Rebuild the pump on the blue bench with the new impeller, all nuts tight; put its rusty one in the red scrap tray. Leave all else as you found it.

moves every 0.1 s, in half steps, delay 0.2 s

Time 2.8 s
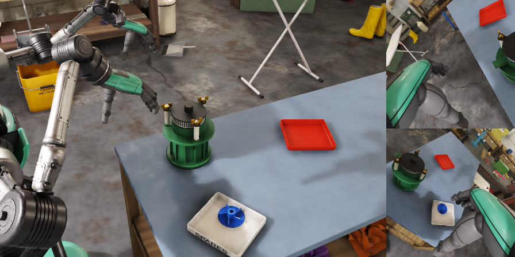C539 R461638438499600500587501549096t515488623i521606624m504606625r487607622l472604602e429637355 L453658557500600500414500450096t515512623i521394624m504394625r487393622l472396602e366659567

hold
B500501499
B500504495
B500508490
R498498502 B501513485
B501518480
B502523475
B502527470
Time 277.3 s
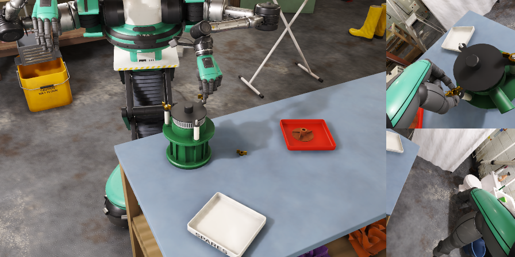C539 R391638537500600500513500401096t515488623i521606624m504606625r487607622l472604602e330647587 L510687532497600502468497595006t515469624i516440626m506456567r490459560l479460555e572645607

hold
hold
hold
hold
hold
hold
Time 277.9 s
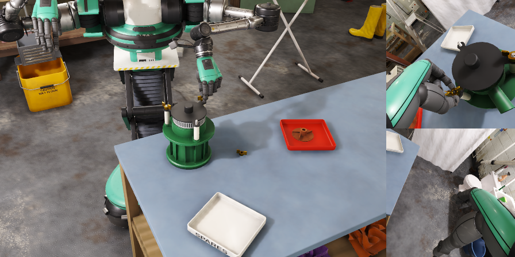C539 R391638537500600500513500401096t515488623i521606624m504606625r487607622l472604602e330647587 L510688532497600502468497595005t515468624i516440626m506456567r490459560l479460555e572645607

hold
L498498502t500498499i500503499
Lt500501500i500501500
Li500499500
L500498500t500502500i500499500
Lt500503500i500498499
Lt500503500i500498499
Lt501508500i500491500m500500502r500500502l500500502
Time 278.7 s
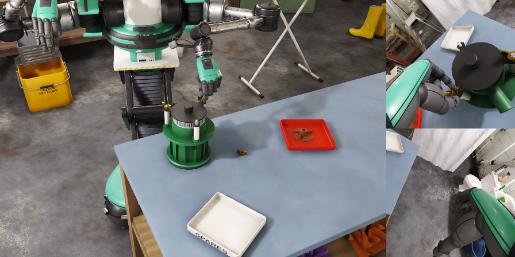C539 R391638537500600500513500401096t515488623i521606624m504606625r487607622l472604602e330647587 L510687532497600502468497595009t514470624i515438626m506456567r490459560l479460555e572645607

Lt501512500i500487500m500501504r500500503
Lt500509500r500499503l500500503
Lt500505500m500500504r500500502
Lm500500503r500500502
Ll500500501
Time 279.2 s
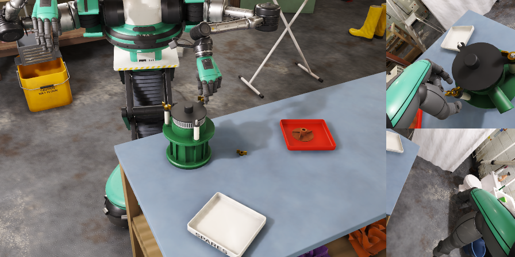C539 R391638537500600500513500401096t515488623i521606624m504606625r487607622l472604602e330647587 L510687532497600502468497595026t515482624i515424625m506457572r490458563l478460558e572645607

L487498507498500498500r500500502
L464496519496500496500r500501501l500501501
L455496533496500494500r500501501
L463498539r500501501l501501501
L485498541
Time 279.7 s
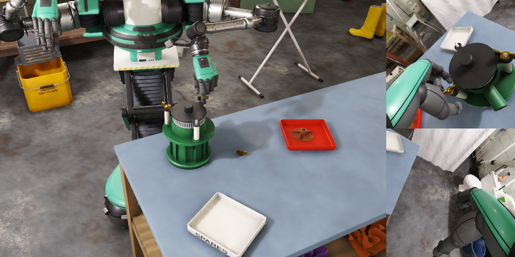C539 R391638537500600500513500401096t515488623i521606624m504606625r487607622l472604602e330647587 L505687535500600500468500595027t515483624i515424625m506457574r490459565l478461559e570645603

L505500542i500503500
L525500536i500505500
L538500521i499506500
L542500499i499505500
L540500479i499503500
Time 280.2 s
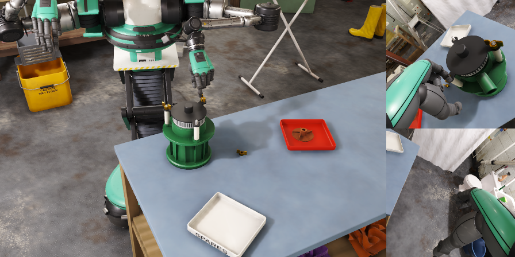C539 R391638537500600500513500401096t515488623i521606624m504606625r487607622l472604602e330647587 L507687544500600500468500595027t515483624i516424626m506457574r490460566l479461560e573645610

L525500464i499500500e498494498
L506500454i499497500
L483502459i499495500
L466502471i499493500
L456502493i500493500
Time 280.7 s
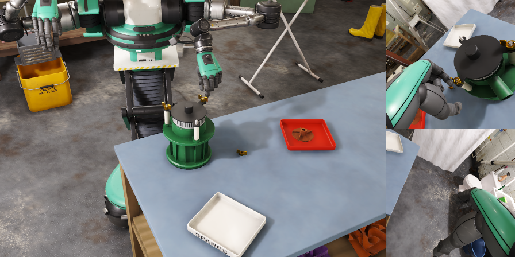C539 R391638538500600500513500401096t515488623i521606624m504606625r487607622l472604602e330647587 L511687536500600500468500595024t515483624i514429625m507457574r490460566l479461560e573645609

L457500513i501496500
L468498530
L487498543
L509500543i501505500
L527500534i501507500
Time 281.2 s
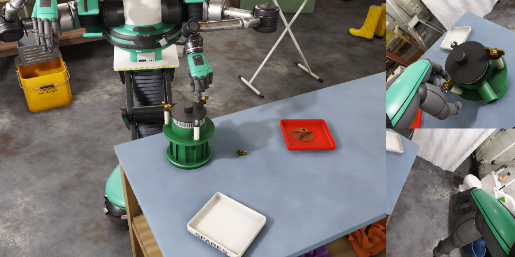C539 R391638537500600500513500401096t515488623i521606624m504606625r487607622l472604602e330647587 L503687540501600500468500595030t515482624i514418625m507457574r490460566l479461560e570645604

L539500515i501508500
L545500493i500507500
L536500475
L521500460
L499502456i498497500e488494469
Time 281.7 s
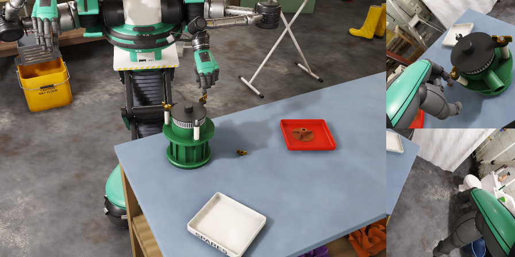C539 R391638538501600500513500401096t515488623i521606624m504606625r487607622l472604602e330647587 L511687542500600500469500595024t515483624i516430625m507457574r490460566l479461560e574645613

L481502460i498494501
L466502475i498491501
L454502496i500491501
L457502517i501495500
L469498534
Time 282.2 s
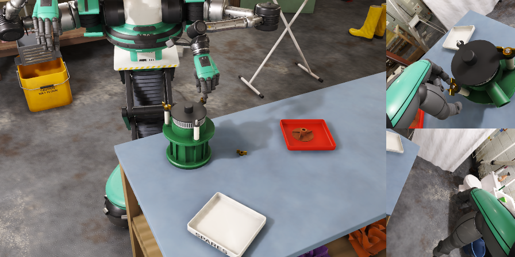C539 R391638537500600500513500401096t515488623i521606624m504606625r487607622l472604602e330646587 L507687535500600500468500595028t515482624i513422626m507457574r490460566l479461560e571645604

L493498542
L513498543i501505500
L532500531i501507500
L541500511i500508500
L543500489i499507499
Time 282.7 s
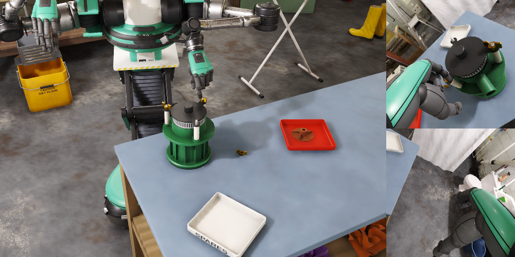C539 R391638537501600500513500401096t515488623i521606624m504606625r487607622l472604602e330646587 L505687543500600500469500595029t515483624i516420626m507457574r490460566l479461560e573645609

L534500471
L517502459
L495502456i499496501
L477502464i499494501e481494454
L462500479i499492501e481492454
